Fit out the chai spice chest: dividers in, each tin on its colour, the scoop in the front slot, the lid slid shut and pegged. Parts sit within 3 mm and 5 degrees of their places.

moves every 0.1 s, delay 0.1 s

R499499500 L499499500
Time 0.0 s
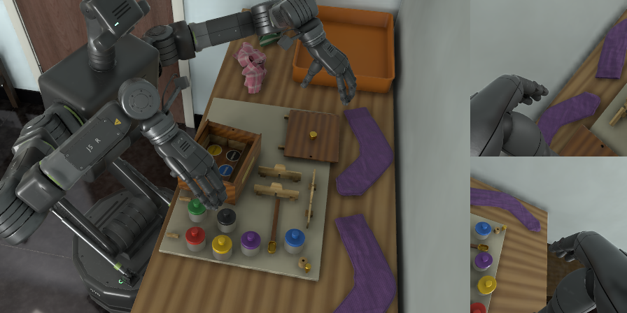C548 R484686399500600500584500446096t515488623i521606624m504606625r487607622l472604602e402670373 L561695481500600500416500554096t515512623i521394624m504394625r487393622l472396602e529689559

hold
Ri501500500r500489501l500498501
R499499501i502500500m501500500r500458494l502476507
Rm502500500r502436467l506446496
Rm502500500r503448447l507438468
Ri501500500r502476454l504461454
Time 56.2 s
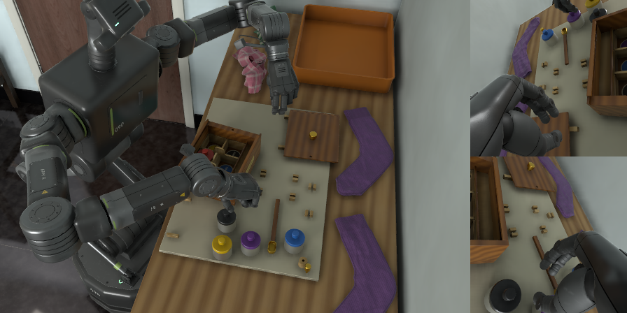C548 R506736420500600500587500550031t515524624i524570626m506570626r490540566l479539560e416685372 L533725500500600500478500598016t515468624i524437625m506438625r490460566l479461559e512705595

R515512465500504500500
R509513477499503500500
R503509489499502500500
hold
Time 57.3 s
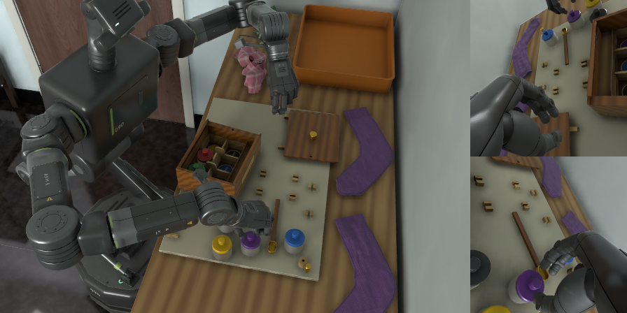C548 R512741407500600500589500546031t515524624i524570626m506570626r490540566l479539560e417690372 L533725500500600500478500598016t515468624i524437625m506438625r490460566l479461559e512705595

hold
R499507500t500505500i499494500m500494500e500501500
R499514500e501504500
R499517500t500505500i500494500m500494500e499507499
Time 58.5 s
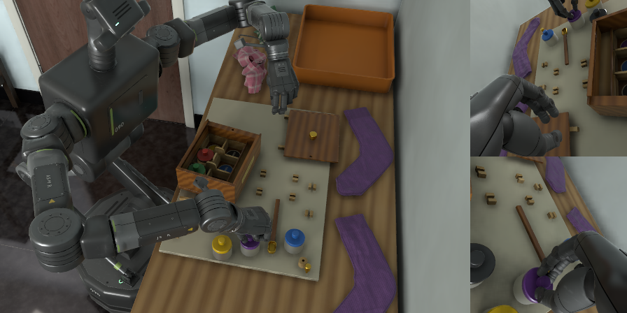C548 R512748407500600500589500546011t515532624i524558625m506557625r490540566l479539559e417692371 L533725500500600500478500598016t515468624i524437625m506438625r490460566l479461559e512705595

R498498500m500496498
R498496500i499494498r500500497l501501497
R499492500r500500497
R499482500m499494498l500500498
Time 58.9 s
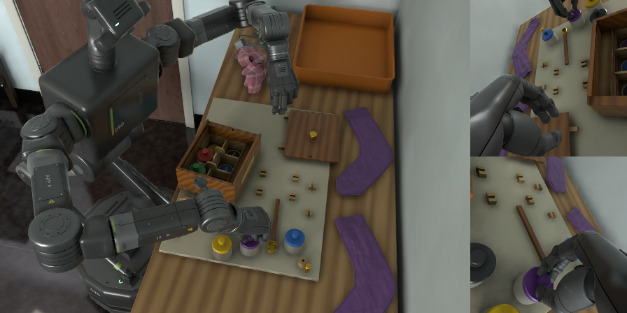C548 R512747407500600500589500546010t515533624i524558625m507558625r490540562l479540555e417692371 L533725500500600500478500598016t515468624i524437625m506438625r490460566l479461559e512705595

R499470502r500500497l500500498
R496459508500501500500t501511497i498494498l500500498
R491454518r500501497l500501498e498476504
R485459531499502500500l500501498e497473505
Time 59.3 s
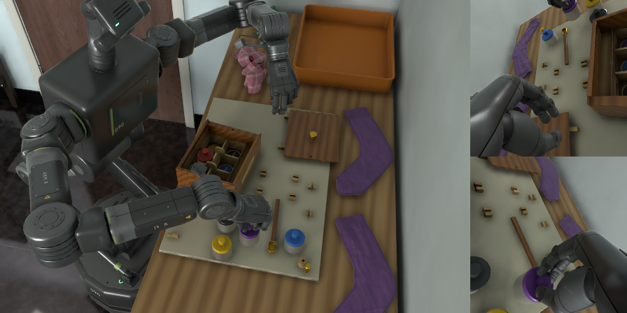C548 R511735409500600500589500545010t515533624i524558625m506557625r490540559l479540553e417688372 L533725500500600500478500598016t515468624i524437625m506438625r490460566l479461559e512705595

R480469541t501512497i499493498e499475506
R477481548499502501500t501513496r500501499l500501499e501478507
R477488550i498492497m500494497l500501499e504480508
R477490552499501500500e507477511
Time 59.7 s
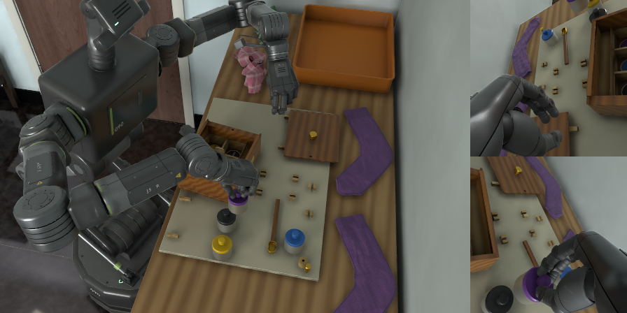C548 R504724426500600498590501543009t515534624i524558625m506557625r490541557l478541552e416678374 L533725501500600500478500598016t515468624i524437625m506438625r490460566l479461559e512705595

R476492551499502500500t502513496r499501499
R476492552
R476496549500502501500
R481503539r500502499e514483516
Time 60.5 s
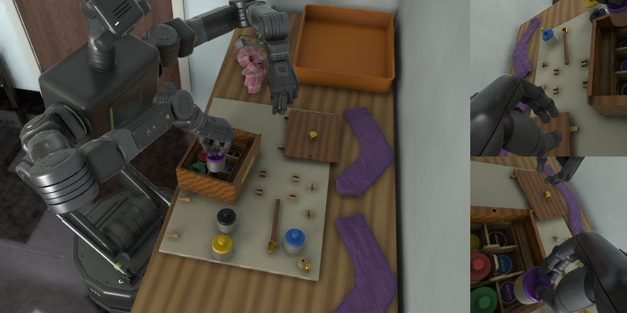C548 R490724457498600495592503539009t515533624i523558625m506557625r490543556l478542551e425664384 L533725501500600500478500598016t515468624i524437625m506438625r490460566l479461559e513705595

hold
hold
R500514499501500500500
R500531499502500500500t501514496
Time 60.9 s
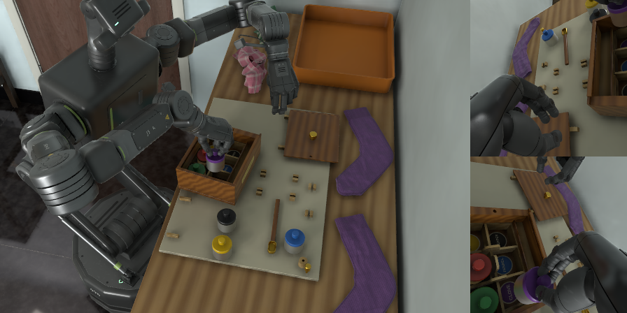C548 R490725457498600496592503539009t515533624i523558625m506557625r490543556l478542551e425665384 L532725501500600500478500598016t515468624i524437625m506438625r490460566l479461559e512705595

R499543498e510520495
R499543499
R499534499
R498523500
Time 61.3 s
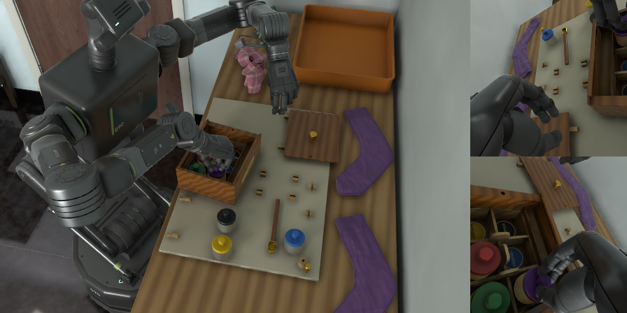C548 R491742457498600498592503539009t515533624i523558625m506557625r490543556l478542551e430673382 L533725500500600500478500598016t515468624i524437625m506438625r490460566l479461559e513705595

R498510500500500499500
hold
R499499499
hold
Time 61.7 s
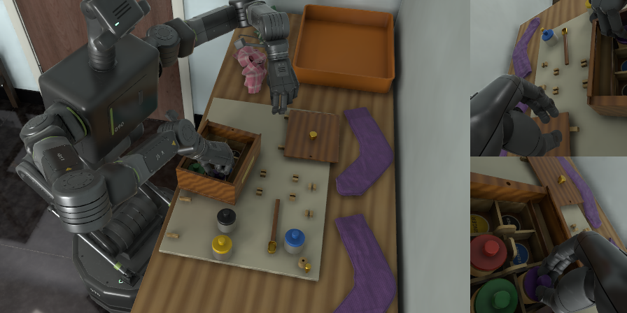C548 R490745457499600498592502539009t515533624i523558625m506557625r490543556l478542551e430675382 L533725501500600500478500598016t515468624i524437625m506438625r490460566l479461559e512705595

hold
hold
Rt500510496i499494498m500496498
R499500500t500504499i500498499m500499499
Rt500499500i500501500m500501500
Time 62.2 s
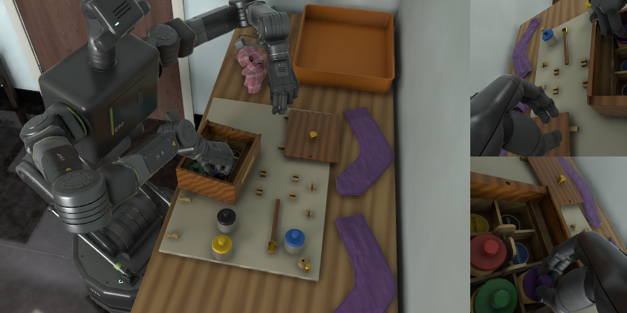C548 R491745457499600498592502539009t515533624i523558625m506557625r490543556l478542551e430676382 L533725501500600500478500598016t515468624i524437625m506438625r490460566l479461559e512705595

Rt500499500i500502500m500501500
Rt501498500i500502500m500502500
R499498500t501498500i500503500m500503500
R499487500t501495500i500506500m500508500r500499501l500499501
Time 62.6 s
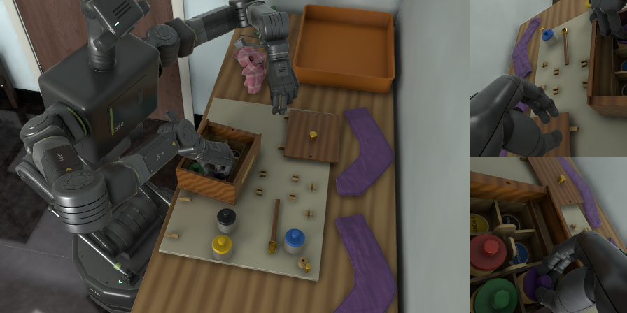C548 R491746457499600498592502539013t514531624i524560625m506558625r490543556l478542551e430676382 L533725500500600500478500598016t515468624i524437625m506438625r490460566l479461559e512705595

R499473499t500493500i500509500m500510500r500499502
R499461496500502500500t500495500r500498506l501498505e487477503
R500457490500503499500r500499504l501499504e481477500
R503467477501505499500r500499507l501498504
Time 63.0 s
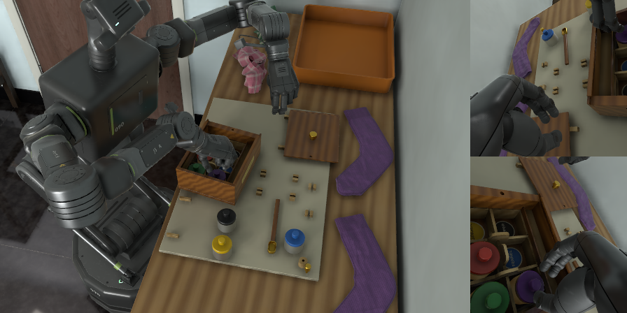C548 R491737456499600498592502538028t515525624i524568625m506568625r490542558l478540553e427670382 L533725500500600500478500598016t515468624i524437625m506438625r490460566l479461559e512705595

R506482462501506500500r500499505l501498503
R509499454501506500500l501499503
R509512452501505500500l500500502
R508521455500505499500r500500501e482518486
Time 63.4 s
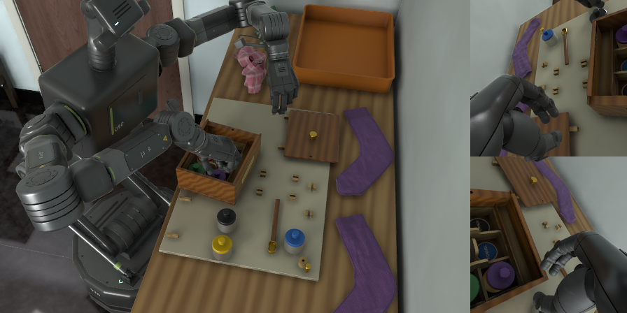C548 R493728443499600499595501531030t515524624i524569625m506569625r490540565l479538558e417670378 L533725500500600500478500598016t515468624i524437625m506438625r490460566l479461559e513705595

R507524459500505499500l500501501
R505523470500505499500
R503521480501505499500
R500512491
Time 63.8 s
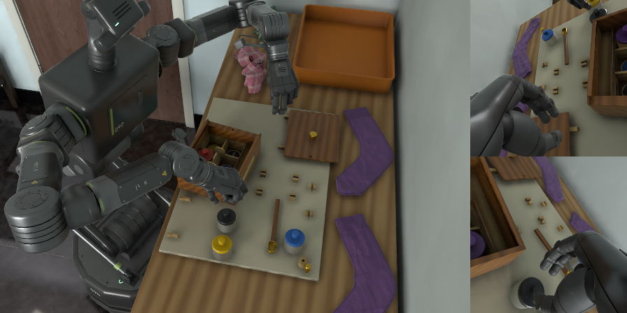C548 R496738427500600500597500524030t515524624i524569625m506569625r490540566l479539559e411678373 L533725500500600500478500598016t515468624i524437625m506438625r490460566l479461559e512705595

R499504497500502500500
hold
hold
hold
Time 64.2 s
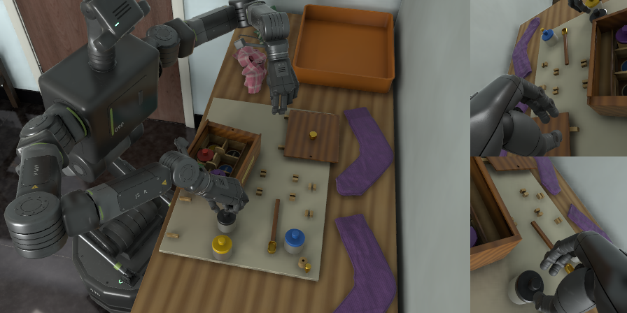C548 R497741425500600500598500521030t515524624i524569625m506569625r490540566l479539559e411680372 L533725500500600500478500598016t515468624i524437625m506438625r490460566l479461559e512705595

R499507501t500505500i500496500m500496500
R498515501499499500500
R498518501t500505500i500496500m500496500
R499513500t500504500i500495500m500496500
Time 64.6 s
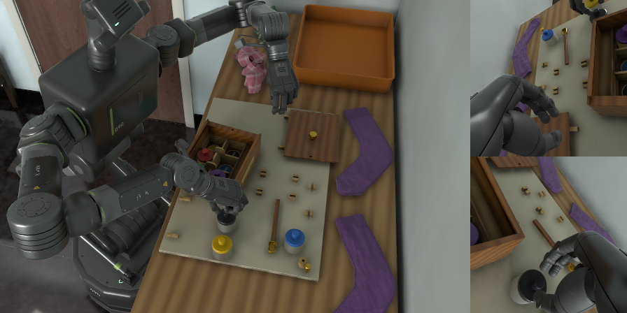C548 R497744425500600500598500522024t515528624i524567625m506567625r490540566l479539559e412681372 L533725500500600500478500598016t515468624i524437625m506438625r490460566l479461559e512705595

R499507500t500504500m500496500
Rt500504500i500495500m500496500
Rt500504500i500495500m500495500
Rt500504500i500495500m500495500
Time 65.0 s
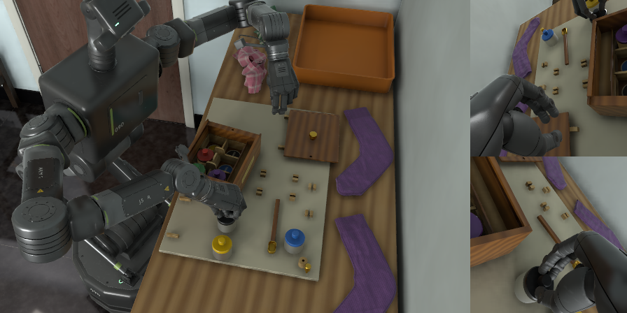C548 R497748425500600499598500522014t515533624i524561625m506562625r490540566l479539559e412683371 L533725500500600500478500598016t515468624i524437625m506438625r490460566l479461559e512705595

Rt500499500i500497500m500495500
Rt500504498m500499499
Rt501510497i499497499m500498498r500500498l500500498
Rt502517495i499495498m500496497r500500497
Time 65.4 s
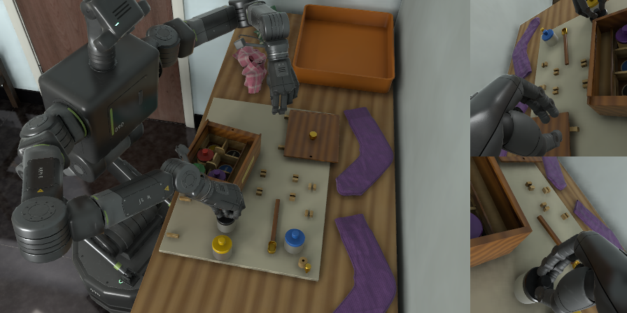C548 R497748425500600499598500522012t515532625i524559626m506559626r490540566l479539559e412683371 L533725500500600500478500598016t515468624i524437625m506438625r490460566l479461559e512705595

R499497500i498494497l501500497
R499493500i498493497m500493497r500500497
R499483500t501513496i498492497r500500497l501501498e496489501
R499471500500501500500l500500498e495484502
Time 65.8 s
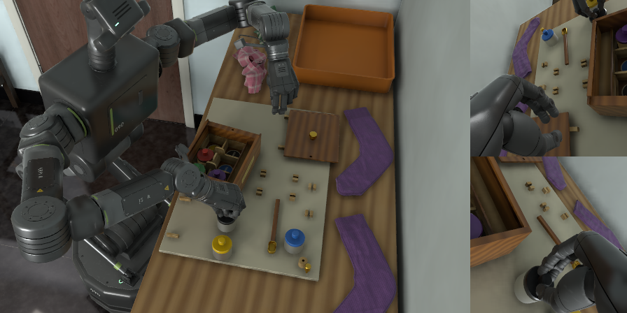C548 R497747425500600499598500522009t515535624i524559625m506560625r490540563l479539556e412683372 L533725500500600500478500598016t515468624i524437625m506438625r490460566l479461559e512705595

R499458503r500500497l500500498e494479504
R499452508500501500500l500500498e497476507
R500454521500501500500
R502463535500502500500r500501497l500501498
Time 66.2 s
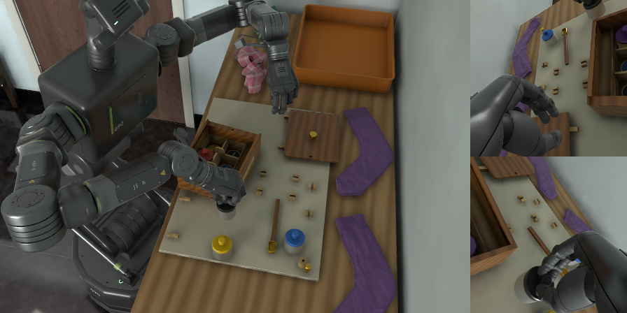C548 R497730427500600499598500521010t515535624i524559625m506560625r490540559l479540554e411672375 L532725500500600500478500598016t515468624i524437625m506438625r490460566l479461559e512705595

R503477547
R502490553500501500500e533478525
R502499555500501500500e536480529
R502501555r499501499l500501499e537483532
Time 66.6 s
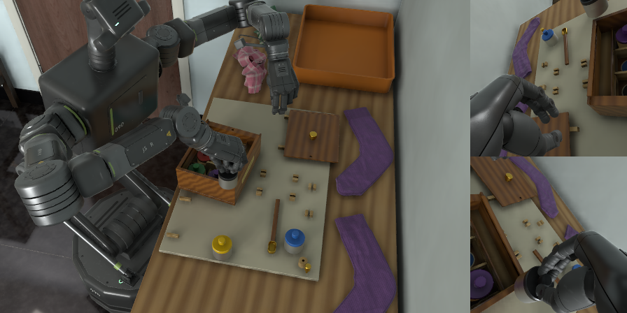C548 R498722444500600499598500519010t515535624i524559625m506560625r490541557l479540552e420665381 L533725500500600500478500598016t515468624i524437625m506438625r490460566l479461559e512705595

R502503555501502500500e537486535
R503502554e535487538
R502502554500502500500r500502499
R502501551500502499500
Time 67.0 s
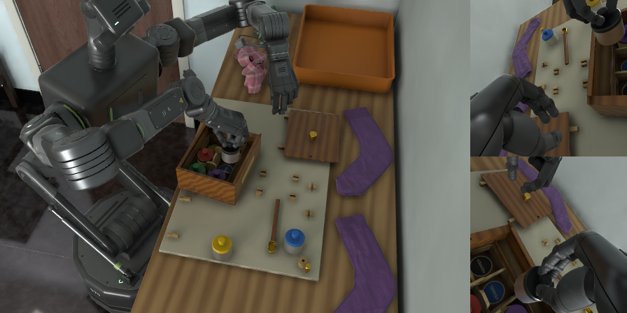C548 R500723469499600500599501516010t515535624i524559625m506560625r490542556l478541551e439657400 L533725501500600500478500598016t515468624i524437625m506438625r490460566l479461559e513705595

R501501542
R501501529
R500500514
R499499504
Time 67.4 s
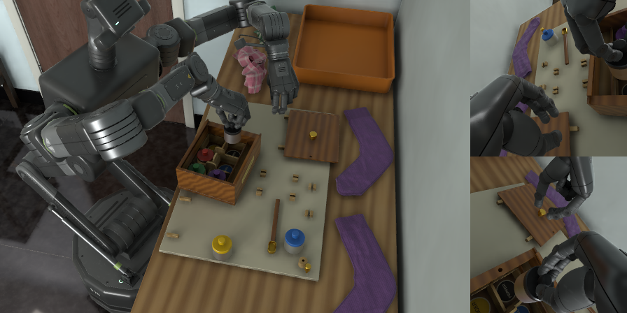C548 R501724484500600499599500515009t515535624i524559625m506560625r490543556l478541551e446656410 L533725501500600500478500598016t515468624i524437625m506438625r490460566l479461559e513705595

hold
hold
hold
R498514500500501499500e505503505
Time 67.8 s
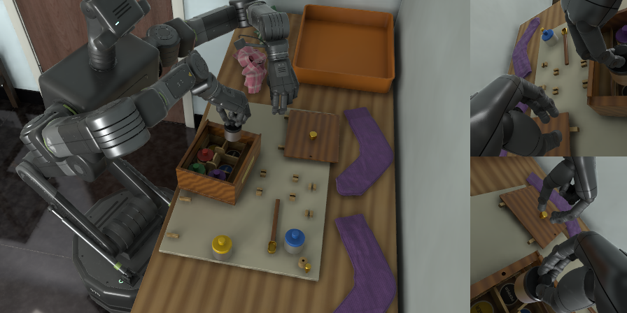C548 R502724485500600500599500515009t515535624i524559625m506560625r490543556l478541551e446656410 L533725500500600500478500598016t515468624i524437625m506438625r490460566l479461559e513705595

R498530500e510509505
R498542500e515517504
R499543499e517522504
R498535499e514519504
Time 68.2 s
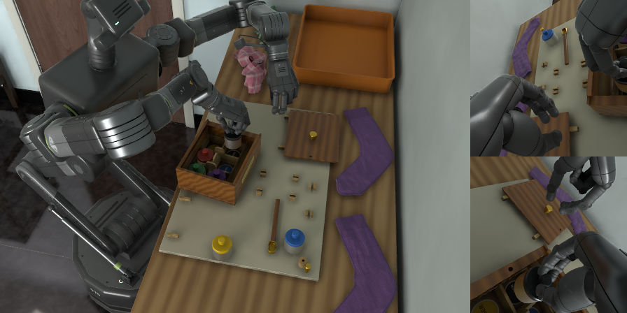C548 R501735485501600500599499514009t515535624i524559625m506560625r490543556l478541551e450659412 L533725501500600500478500598016t515468624i524437625m506438625r490460566l479461559e513705595

R498522500e509512503
R498510500e505507502
Re502502502
hold
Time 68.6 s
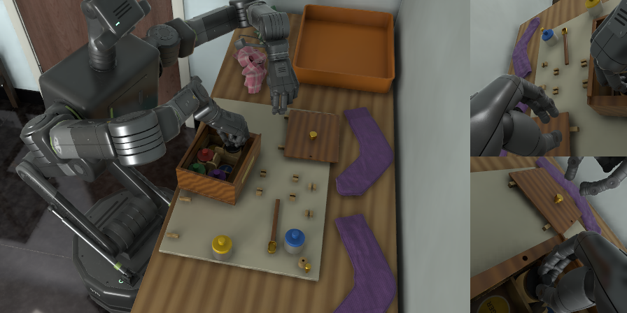C548 R501746485501600500599499514009t515535624i524559625m506559625r490543556l478541551e454665412 L533725500500600500478500598016t515468624i524437625m506438625r490460566l479461559e513705595

hold
R499500499t500510497i499494498m500495498
R499501499t500503499i500498499m500498499
Rt500499500i500501500m500501500
Rt500499500i500502500m500502500
Rt500498500i500502500m500502500
R499497500t500498500i500503500m500503500
R499485500t500494500i500506500m500506500r500499501l500499501
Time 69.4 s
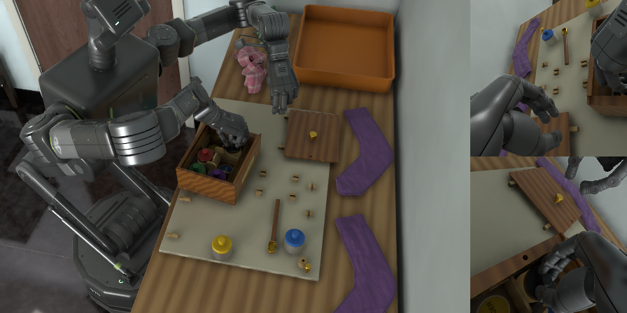C548 R501746485501600500599499514013t515533624i524561625m506561625r490543556l478541551e454665412 L533725501500600500478500598016t515468624i524437625m506438625r490460566l479461559e513705595

R500471497t500491500i500507500m500507500r500499502l501498503
R506466484t500493500r500498506l501498505e482484486
R514471469500499500500r500499504e479491476
R521482457r500498506e480501470
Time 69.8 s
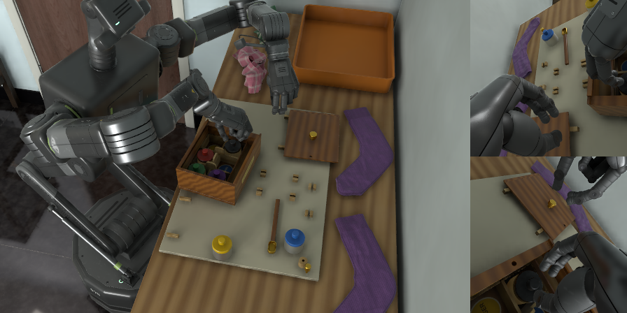C548 R502737483501600499599499514028t515525624i524568625m506568625r490542558l479540554e450661410 L533725501500600500478500598016t515468624i524437625m506438625r490460566l479461559e513705595

R524494451501499500500r500499505l500500502e484510471
R526500448500499500500e485514471
R526501447500499500500l500500502e486516473
R525501448500499500500r500500501e489515479
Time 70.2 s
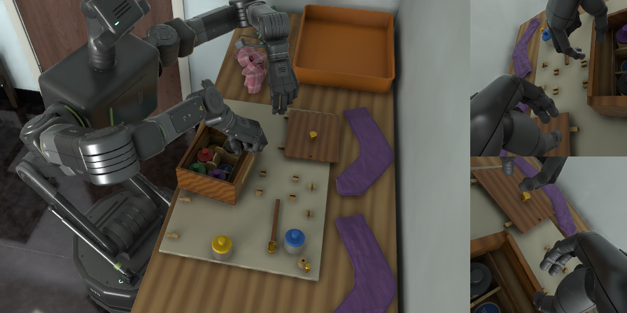C548 R514733461501600500599499516030t515524624i524569625m506569625r490540565l478539557e441665395 L533725500500600500478500598016t515468624i524437625m506438625r490460566l479461559e513705595

R525501448500498500500l500500502
R526502448
R526502448
R525501449500499500500
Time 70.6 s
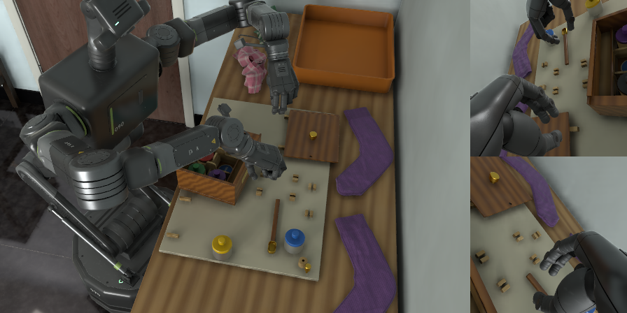C548 R524734440500600500598500518030t515524624i524569625m506569625r490540566l478539559e437673388 L533725500500600500478500598016t515468624i524437625m506438625r490460566l479461559e512705595

R525502448e500519492
R525504448499498499500e504518496
R524506450
R519511460500499500500
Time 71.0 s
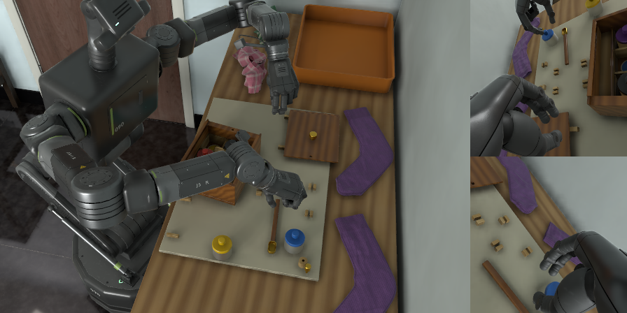C548 R534736421500600500598500519030t515524624i524569625m506569625r490540566l478539559e438679386 L533725500500600500478500598016t515468624i524437625m506438625r490460566l479461559e512705595

R513515473500499500500
R506511487
hold
hold
